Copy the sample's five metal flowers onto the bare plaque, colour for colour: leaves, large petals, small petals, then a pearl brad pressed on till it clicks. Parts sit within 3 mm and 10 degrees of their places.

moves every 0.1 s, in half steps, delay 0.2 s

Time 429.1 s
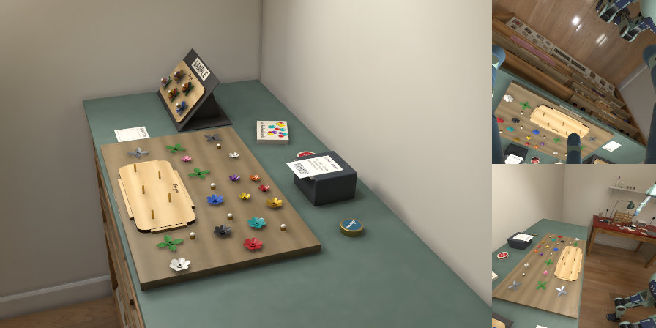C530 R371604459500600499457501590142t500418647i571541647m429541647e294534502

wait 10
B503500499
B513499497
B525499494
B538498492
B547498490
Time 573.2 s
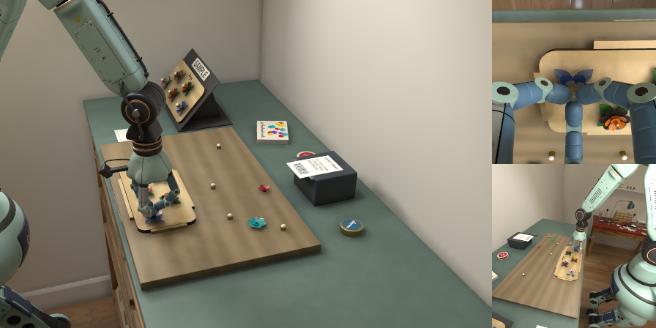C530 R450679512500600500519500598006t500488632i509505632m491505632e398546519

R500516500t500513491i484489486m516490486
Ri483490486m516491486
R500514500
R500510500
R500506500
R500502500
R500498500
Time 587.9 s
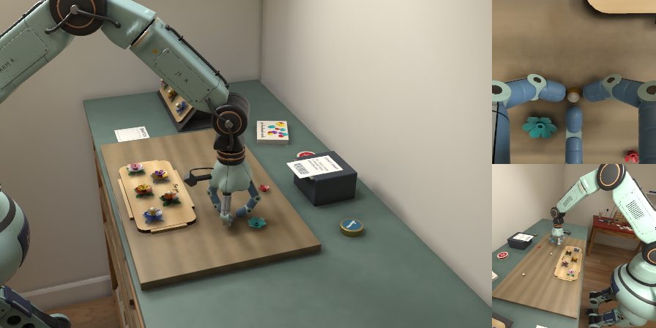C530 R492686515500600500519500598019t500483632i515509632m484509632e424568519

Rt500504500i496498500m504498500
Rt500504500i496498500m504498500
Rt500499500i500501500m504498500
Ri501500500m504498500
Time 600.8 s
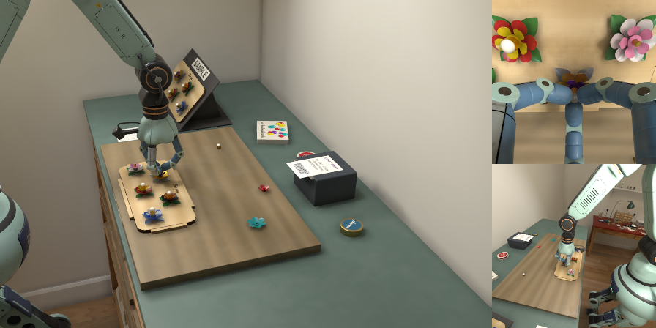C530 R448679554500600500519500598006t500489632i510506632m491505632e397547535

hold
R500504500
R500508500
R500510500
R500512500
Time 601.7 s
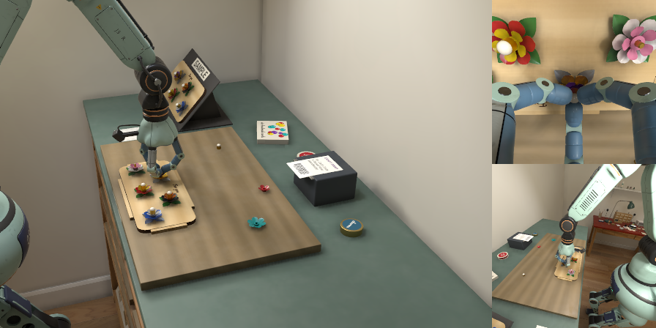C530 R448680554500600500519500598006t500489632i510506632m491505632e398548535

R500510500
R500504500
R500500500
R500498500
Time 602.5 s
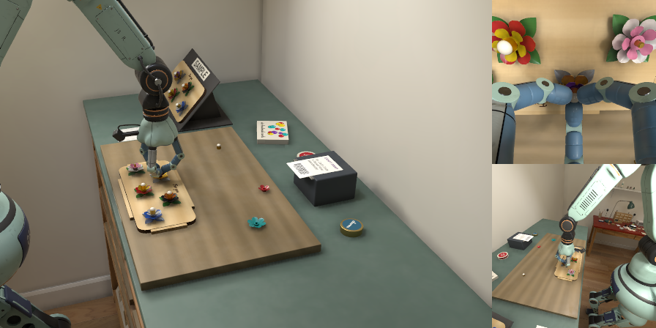C530 R448679554500600500519500598006t500489632i510506632m491505632e397547535

hold
R500502500
R500506500t500509493i487492490m513493489
Rt500503498i495497497m505497497
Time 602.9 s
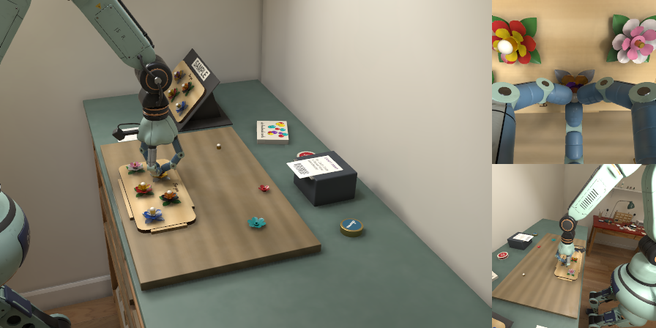C530 R448679554500600500519500598006t500489632i510506632m491505632e397547535

Rt500499500i501500500m499500500
Rt500496500i503502500m497502500
Rt500494500i505503500m495503500
Rt500493500i506503500m493504500
Rt500496500i503502500m495503500
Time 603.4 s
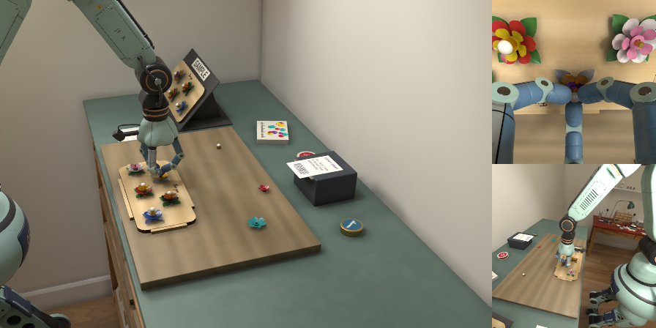C530 R448679554500600500519500598010t500487632i512507632m490506632e398548535

hold
hold
hold
R502478502
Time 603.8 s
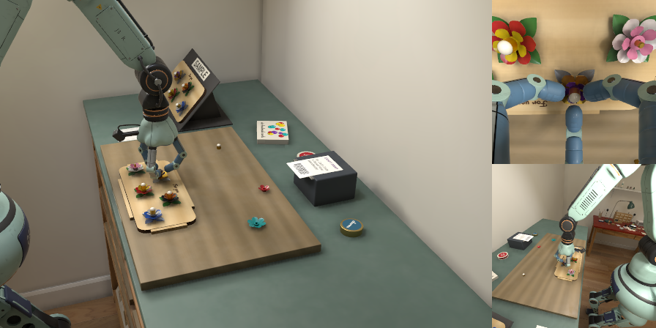C530 R448679554500600500519500598021t500481632i516510632m484509632e398548535

R506458508
R525460535
R547476561
R560490577
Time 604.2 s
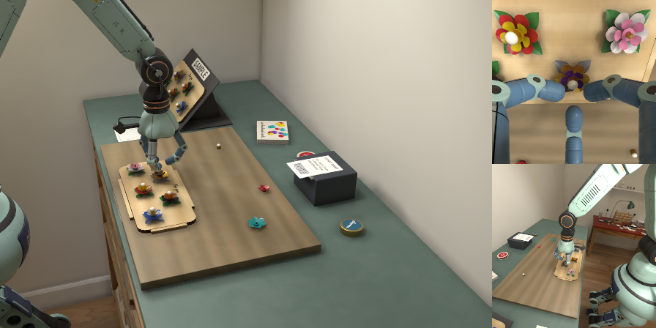C530 R451673557500600500519500598021t500481632i516510632m484509632e395546535

R562498579
R560500579
R560500579
R560500579
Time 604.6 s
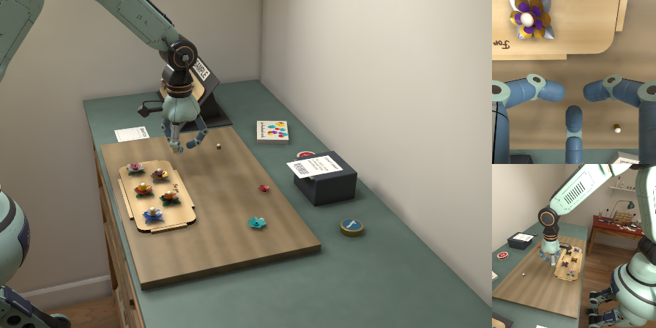C530 R464672574500600500519501598021t500481632i516510632m484509632e404554543

R560502579
R560508577
R555516571
R539526551
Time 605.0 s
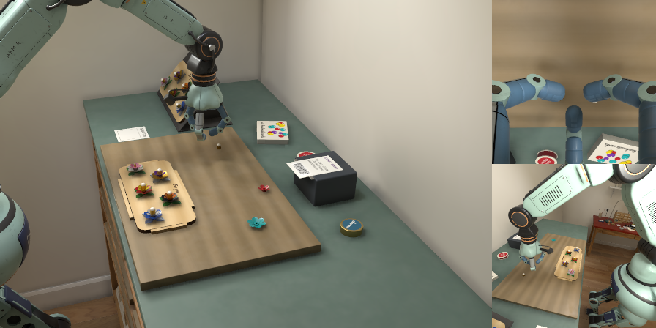C530 R477672592500600499519501598021t500481632i516510632m484509632e413566552

R523532528
R510520512
hold
hold
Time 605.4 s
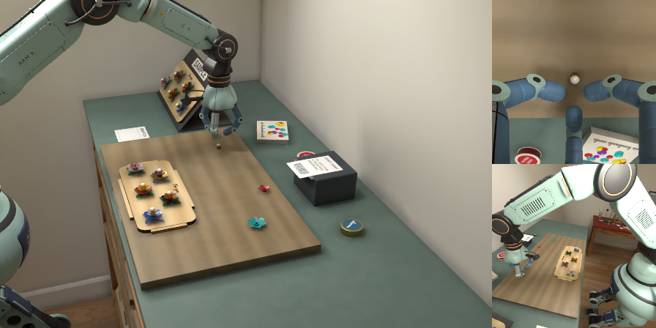C530 R483678599500600500520500598021t500481632i516510632m484509632e418575557

hold
R500520500
R500538500
R500542500
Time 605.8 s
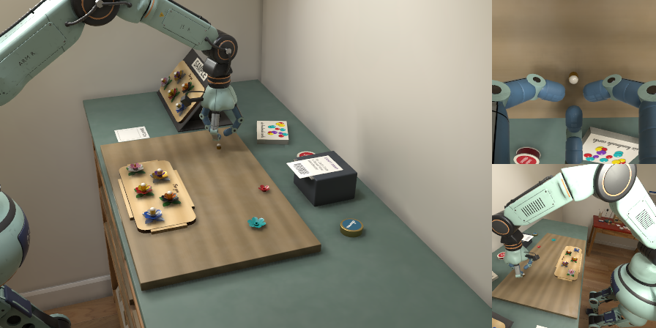C530 R483679599500600500519500598021t500481632i516510632m484509632e418575558

R500530500
R498518500
hold
R500500500
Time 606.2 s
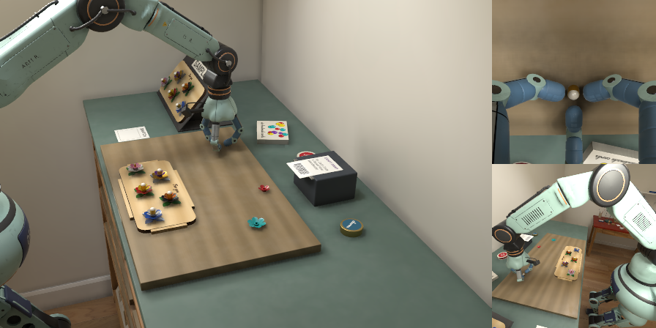C530 R483686599500600500519500598021t500481632i516510632m484509632e420578559

Rt500505500i496497500m504498500
hold
Rm504498500
Rt500504500i496498500m504497500
Ri496498500m504497500
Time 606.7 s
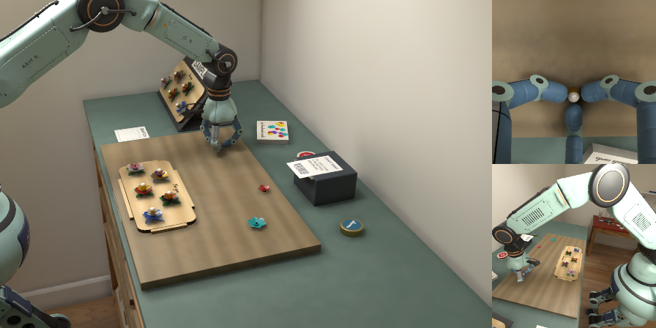C530 R483686599500600500519500598014t500486632i513508632m487508632e420578559

Rt500499500i498499500m504497500
Rt500498500i501500500m504498500
Rt500504497i494496495m506497495
Rt500509495i488493491m510495491
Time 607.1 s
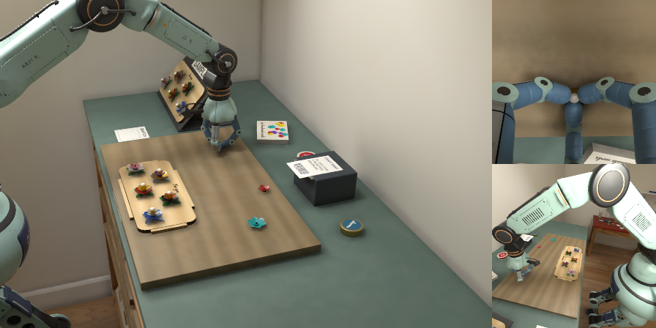C530 R483686599500600500519500598009t500487632i511507633m490505633e420578559

Rt500510494i487493490m511494490
Rt500508496i489493493m509495493
Rt500508495i489493492m510495492
Rt500509494i488493491m510494491
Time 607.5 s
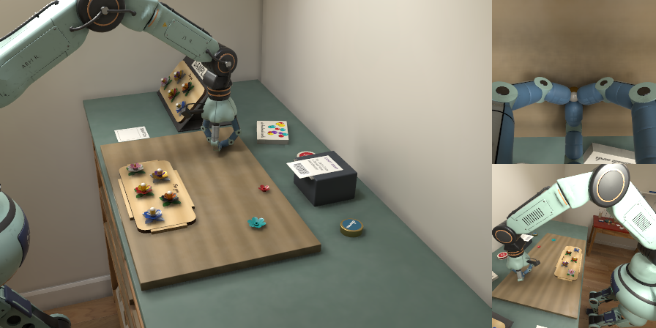C530 R483686599500600500519500598006t500488632i510506632m492504632e420578559

hold
hold
R500482500
R498460500
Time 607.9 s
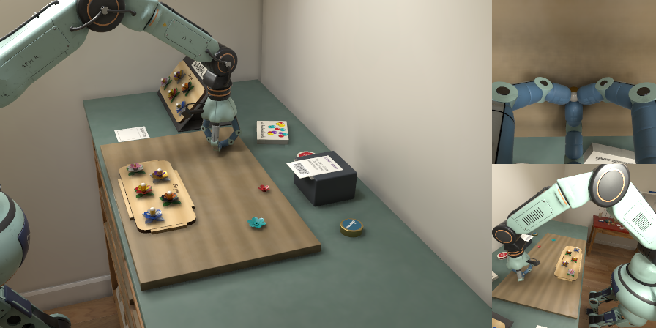C530 R483686599500600500519500598006t500488632i510506632m492504632e420578559

R488438494
R476430483
R453448465
R431478449i487492490m511494491
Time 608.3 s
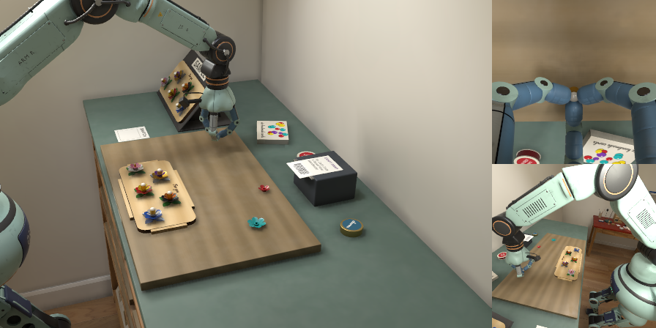C530 R481674598501600500519500598006t500488632i510507632m492504632e415570556

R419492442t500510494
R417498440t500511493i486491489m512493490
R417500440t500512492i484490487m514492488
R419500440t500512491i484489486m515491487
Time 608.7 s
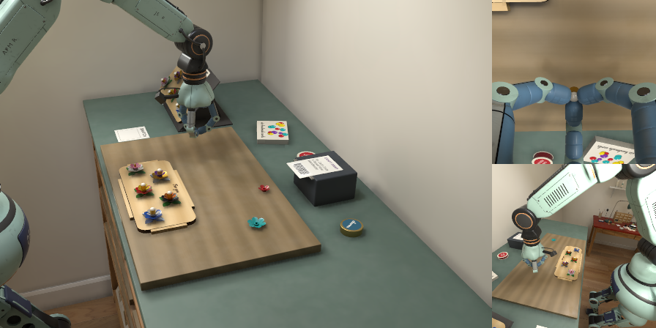C530 R464671586501600501519499598006t500488632i510507632m492505632e404556548

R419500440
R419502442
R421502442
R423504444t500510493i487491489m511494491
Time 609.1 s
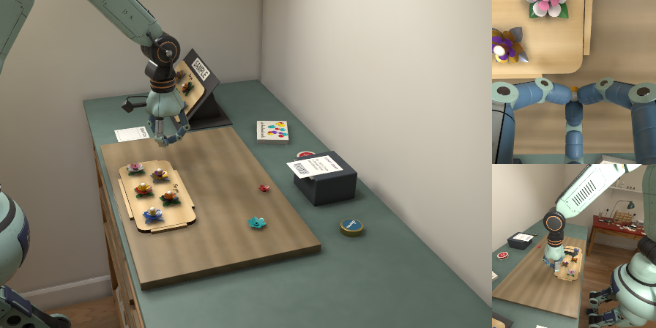C530 R447671573501600501519499598002t500490631i508505631m494503631e393546540

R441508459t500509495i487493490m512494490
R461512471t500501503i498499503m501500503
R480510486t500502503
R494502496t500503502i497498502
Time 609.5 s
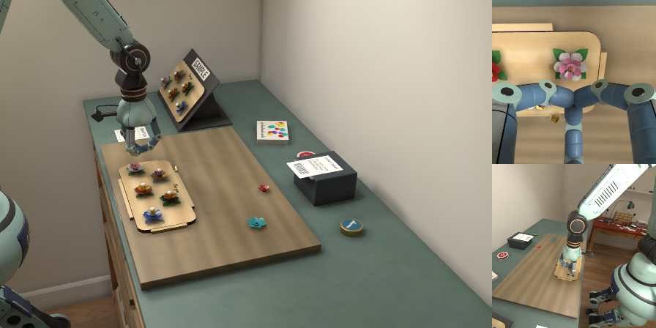C530 R433673563501600501519499598000t500492632i507504633m494503632e386542535

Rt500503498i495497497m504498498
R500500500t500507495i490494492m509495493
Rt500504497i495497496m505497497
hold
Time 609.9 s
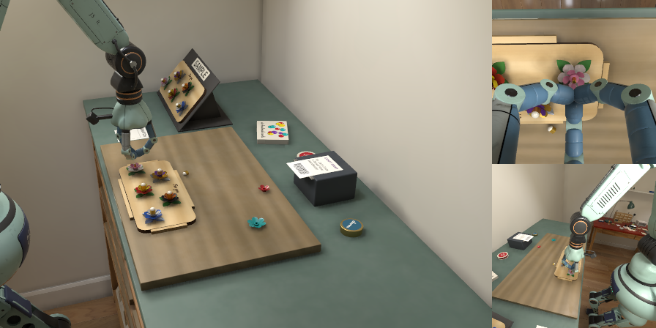C530 R432673563500600500519500598000t500492633i506503634m494503633e385541535

hold
R522494500
R548490499t500501498i498499497m502499498
R576492500t500495499i504502498m495502499
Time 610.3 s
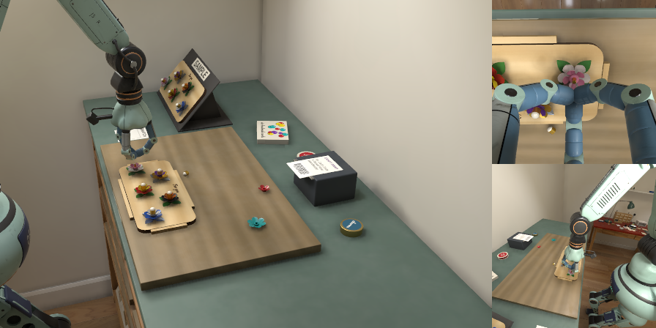C530 R434672563500600500519500598000t500492634i507503634m494503633e386542535

R596498500t500490500i509505498m490505499
R606506500t500490501i509505500m490506500
R598514500t500494500
R570526499
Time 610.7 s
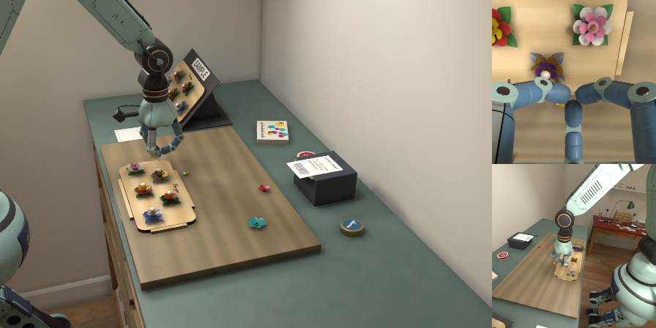C530 R453672563500600500519500598015t500483633i513507632m487507632e397548537

R542532499i501501500m499501500
R518522500
hold
hold
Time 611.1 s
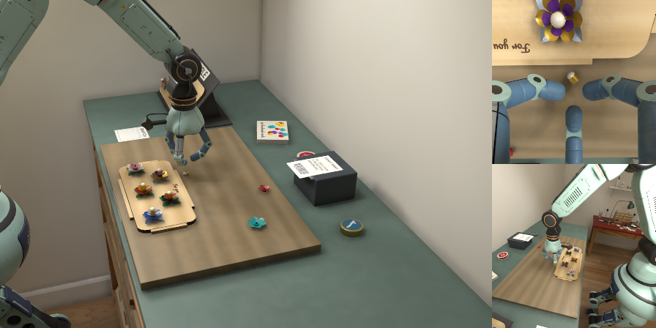C530 R464677563499600500519500598021t500481633i516509633m484509633e405554539

hold
R500516494
R500532490
R500534492
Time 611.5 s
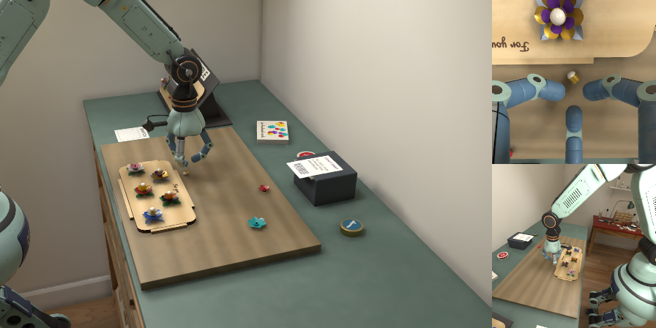C530 R464679562500600500519500598021t500481633i516509633m484509633e406554539

R500526498
R498522500
R498520500
R500512500
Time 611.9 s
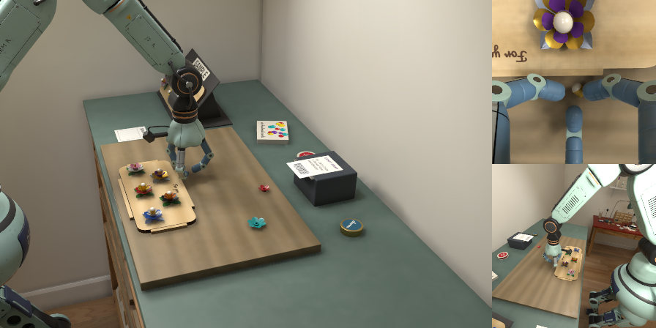C530 R464685561500600500519500598021t500481633i516509633m484509633e409557540

hold
Rt500505500i495498500m504497500
hold
Ri495497500m504498500
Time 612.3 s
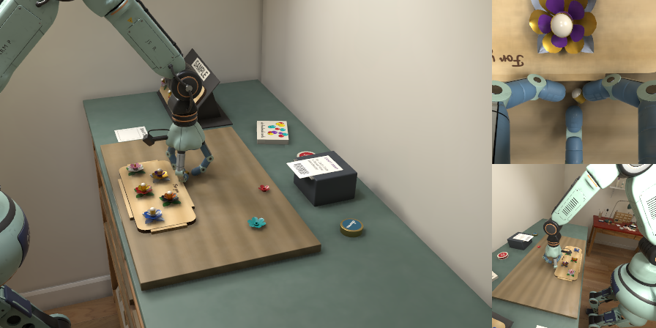C530 R464686561500600500519500598017t500483632i514508633m485508633e410558540

Rt500504500i495497500m505498500
Rt500504501i500499500m501500500
Rt500504500
Rt500500499i497498498m503499498
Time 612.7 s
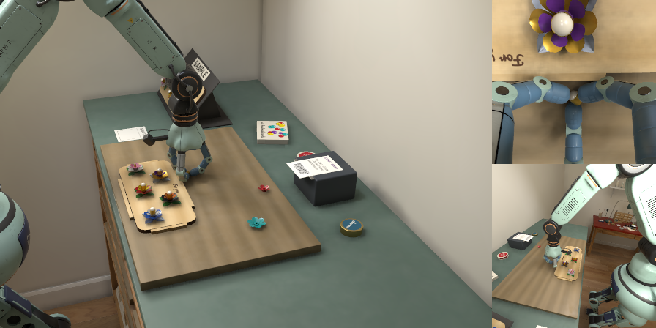C530 R464686561500600500519500598010t500488633i511506633m488507633e410558540

Rt500501498i493496496m507497496
Rt500503497i491495494m509495494
Rt500504497m508496495
Ri492496495
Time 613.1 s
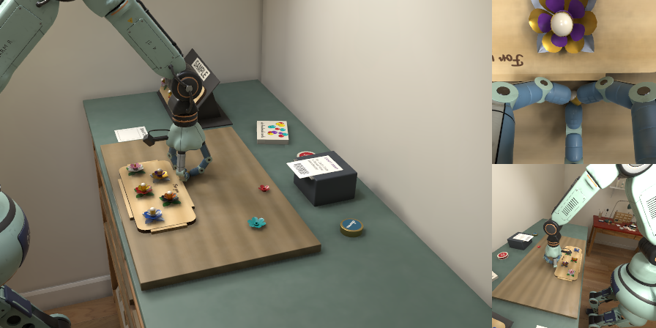C530 R464686561500600500519500598009t500488632i510506632m489506632e410558540

hold
hold
R498484500
R500466500
R506458496498500500500t500503498i493497496m506498497
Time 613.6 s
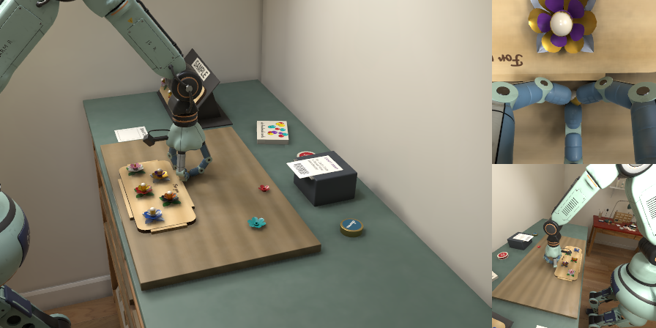C530 R464686561500600500519500598008t500488632i511506633m489506632e409557540

R510462494494498502500t500502499i494498497m505499498
R512474494484496504500
R514484494474496503500i494498496
R518490492468496503500m506498497
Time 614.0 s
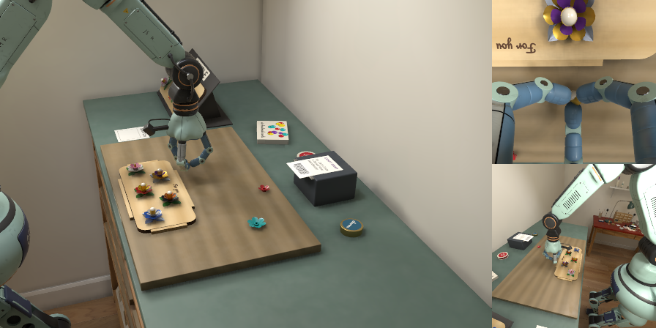C530 R466677560499600494518506598009t500488632i511506633m489506633e407555540

R522492490464494503500t500503498
R522494488464494505500i493497495m507498496
R524496489466494505500i492497495m507497496
R524496489466494503500t500504497i492496494
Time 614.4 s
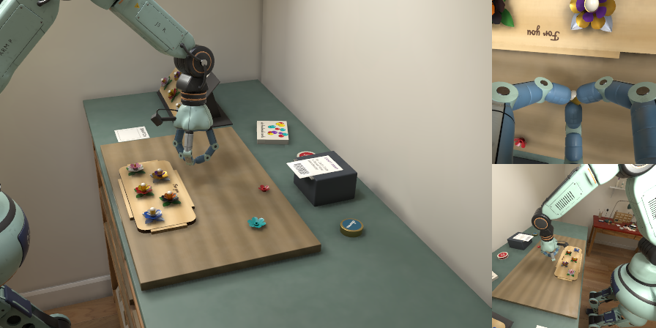C530 R470675558497596473514527595009t500488632i511506633m489506633e411561546

R522496490464494503500
R520500490464494503500
R518504492464494505500
R514506494464496503500i491497494
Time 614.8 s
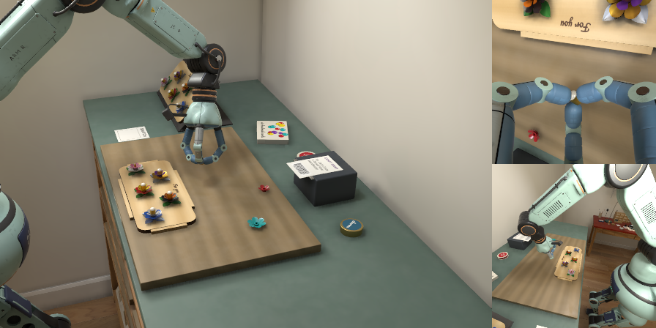C530 R475674555496586449509551585008t500488632i511506633m489506632e416570553

R510508496464498503500
R506512498464500503500
R504516500466500503500
R502518502466498501500
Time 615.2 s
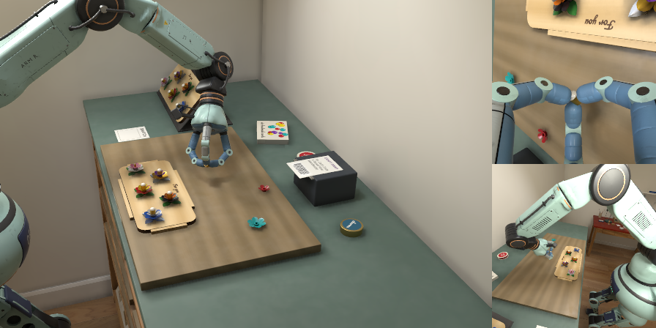C530 R477675553494569428505572569008t500488631i511506633m489506632e421582560

R500520502464498501500t500503498i493497495m507498496
R498518502470500503500i492497495
R500514500476500501500i491496494m508498496
R500516500486500500500t500502499i493498496m505499497
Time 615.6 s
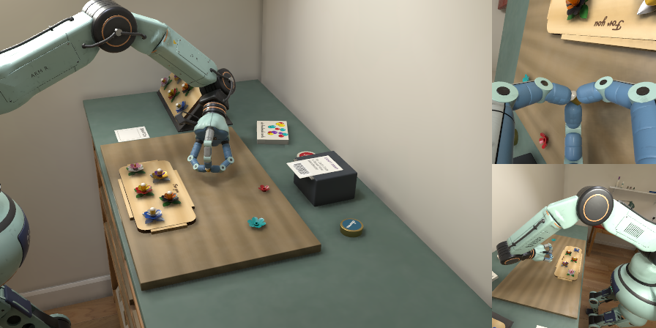C530 R478678553494549413504587549008t500488631i511506633m489506632e425597567

R500516500
R500510500
hold
hold
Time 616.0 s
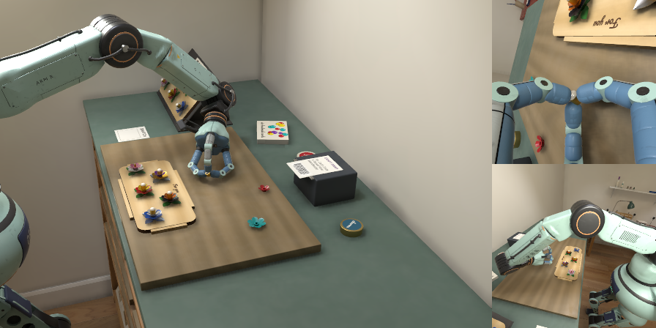C530 R478681553493541409504591541009t500488632i511506633m489506632e426602568

hold
Rt500501499i497499498m503499499
Rt500499500i499500500m501500500
Rt500498500i502501500m498501500
Rt500496500i504502500m496502500
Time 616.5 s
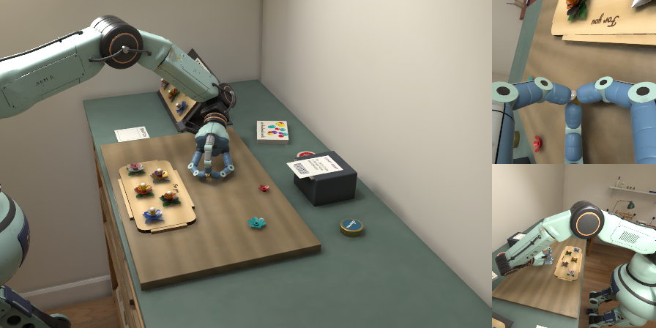C530 R478681553494541409504591541009t500488632i511506633m488506633e426602568

Rt500492500i508505499m493504499
hold
Ri504503500m497503500
Ri501501500
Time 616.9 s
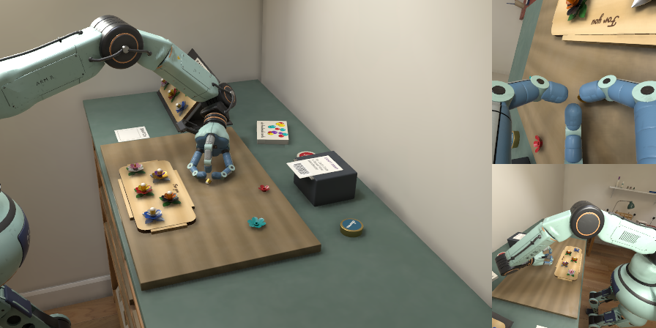C530 R478681553494541409504591541021t500481632i516509633m484509632e426602568

hold
Rt500500501
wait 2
R498480500
R498462498500498502500
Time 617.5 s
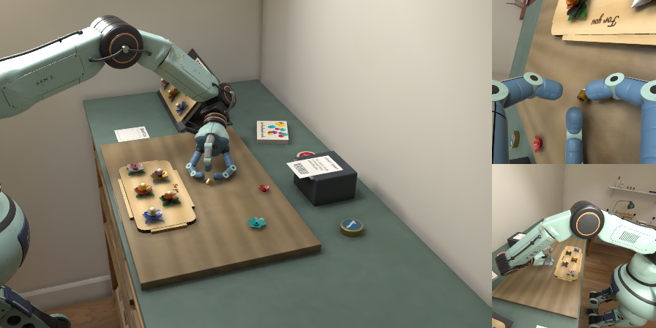C530 R478681553494541409504591541026t500479633i518511633m482511632e426602568

R498468498510494504500
R498484498520490506500
R498490496528486507500
R498490496532482509500
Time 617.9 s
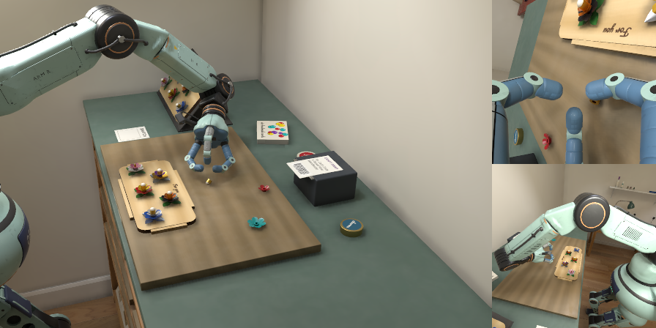C530 R477675552496547412499588548026t500479633i518511633m482511632e423593566

R496492496532482509500
R498492496532482509500
R498494498534482509500
R498494498534484509500
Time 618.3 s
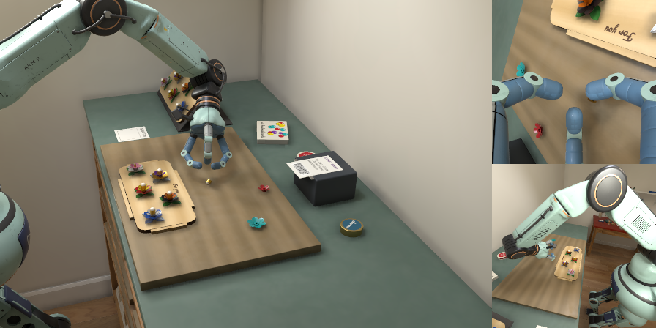C530 R477674552504567425486574566026t500479633i518511633m482511632e418577560

R498494496534484511500
R498496496532482511500
R498498494532482509500
R498500496534482509500
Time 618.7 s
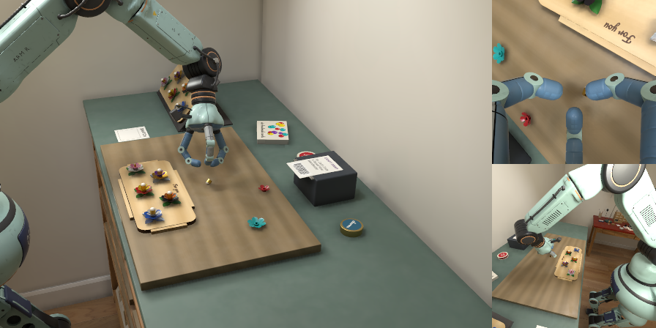C530 R477674552507583444471555578026t500479633i518511633m482511632e414567552

R500500496534482509500
R500502496532482509500
R500504496532482511500
R500506496534482511500
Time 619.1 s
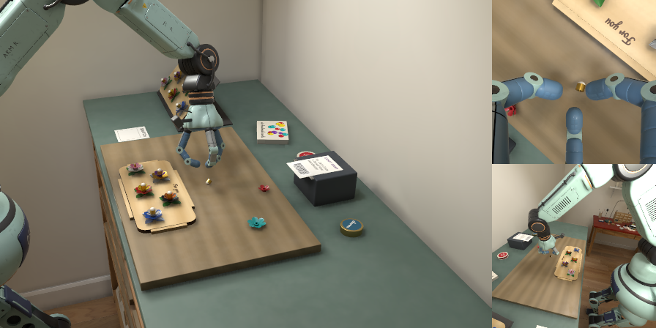C530 R477674552507594467457533584026t500479633i518511633m482511632e410560544

R500510496534484509500
R500512496532484509500
R500512498526486507500
R500510500520488506500
